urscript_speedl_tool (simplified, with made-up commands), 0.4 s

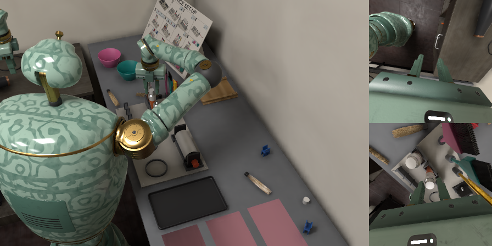R -127 1016 1213, -1 100 -1, 100 1 -7, 31. L -647 897 1205, 0 100 0, -31 0 95, 36. Base. Camera 1160, 0 70 71, 100 0 0

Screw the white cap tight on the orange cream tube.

right: speedl(in_tool([-0.001, -0.001, 0.000, 0.00, 0.00, 0.00]), a=5)
right: rq_move(213)
left: speedl(in_tool([0.000, 0.000, 0.000, 0.00, 0.00, 0.00]), a=5)
left: rq_move(173)
set_base([0.000, 0.000, 0.000])
